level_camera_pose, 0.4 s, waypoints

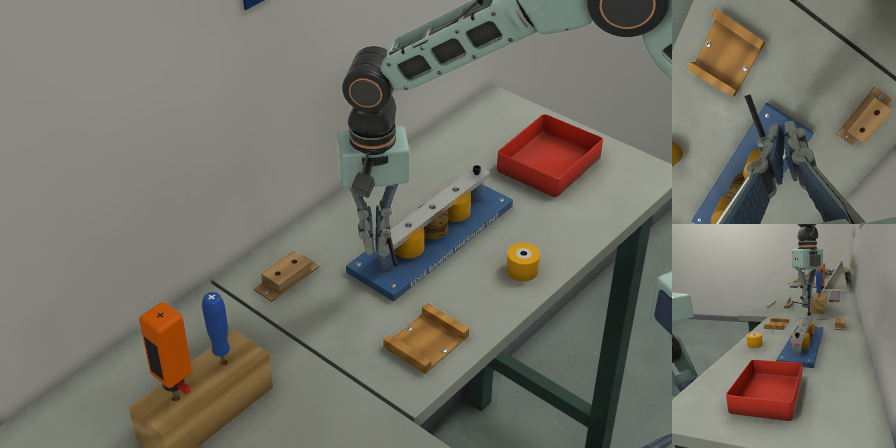R 11 1092 1241, -1 100 0, -100 -1 -8, 4. Base. Camera 1199, -3 65 76, 100 4 0
R503773560499600500400499492004 B500500500

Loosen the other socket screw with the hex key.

R516773572500600500400500492007
